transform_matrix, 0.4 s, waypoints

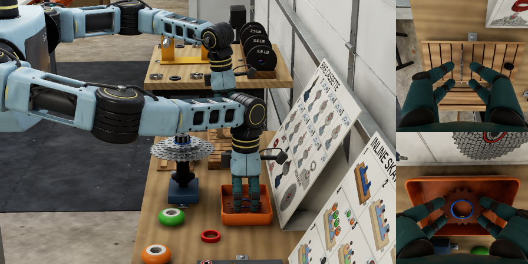R 582 -136 15, -1 0 -100, 0 -100 0, 54, tips 18 -35 117, 19 35 118, -19 35 118, -19 -35 117. L 556 246 92, 11 0 -99, 1 -100 0, 25, tips 19 21 131, 19 -21 131, -19 -21 131, -19 21 131. Base. Camera 502 -1459 682, -1 94 -35, 100 1 -2
right matrix: 1.000 0.001 -0.006 0.582 0.001 -1.000 0.000 -0.136 -0.006 0.000 -1.000 0.015; gripper: 0.054; thumb: 0.018 -0.035 0.117; index: 0.019 0.035 0.118; middle: -0.019 0.035 0.118; ring: -0.019 -0.035 0.117
left matrix: 0.993 0.007 0.115 0.556 0.007 -1.000 0.000 0.246 0.115 0.001 -0.993 0.092; gripper: 0.025; thumb: 0.019 0.021 0.131; index: 0.019 -0.021 0.131; middle: -0.019 -0.021 0.131; ring: -0.019 0.021 0.131
base: 0.000 0.000 0.000

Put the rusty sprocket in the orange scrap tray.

right matrix: 1.000 0.000 -0.005 0.582 0.000 -1.000 0.000 -0.137 -0.005 0.000 -1.000 0.004; gripper: 0.038; thumb: 0.018 -0.030 0.116; index: 0.019 0.028 0.116; middle: -0.019 0.028 0.116; ring: -0.019 -0.028 0.116
left matrix: 0.993 0.007 0.119 0.556 0.007 -1.000 0.002 0.246 0.119 -0.001 -0.993 0.079; gripper: 0.026; ring: -0.019 0.021 0.132
